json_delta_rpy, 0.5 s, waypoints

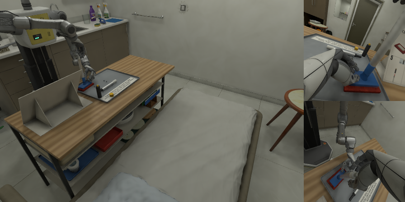R 549 -16 1096, 11 -24 -96, -36 90 -27, 34, tips 15 26 134, 25 76 136, 6 76 135, -11 76 131. L 543 28 873, 26 -78 -57, -95 -30 -2, 11, tips 16 -37 134, 26 -63 135, 7 -65 136, -11 -43 71. Base. Camera 1726 -875 1630, -41 70 -58, 86 51 0

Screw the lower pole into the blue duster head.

{"right": {"position": {"x": -0.1, "y": 0.5, "z": 0.1}, "rotation": {"roll": 0.0, "pitch": 0.6, "yaw": 68.7}, "thumb": {"thumb_x": 0.0, "thumb_y": 0.1, "thumb_z": 0.0}, "index": {"index_x": -0.1, "index_y": 0.4, "index_z": 0.1}, "middle": {"middle_x": -0.2, "middle_y": 0.8, "middle_z": 0.3}}, "left": {"position": {"x": -1.3, "y": -0.3, "z": -11.5}, "rotation": {"roll": 0.2, "pitch": 1.4, "yaw": 0.0}, "grip": 0.12, "thumb": {"thumb_x": -0.4, "thumb_y": 0.0, "thumb_z": 0.0}, "index": {"index_x": -0.8, "index_y": -0.8, "index_z": 0.5}, "middle": {"middle_x": -2.0, "middle_y": -2.0, "middle_z": 2.0}, "ring": {"ring_x": 0.0, "ring_y": 0.5, "ring_z": 0.4}}, "base": {"forward": 0.0, "left": -0.1, "turn_left": 0.0}}
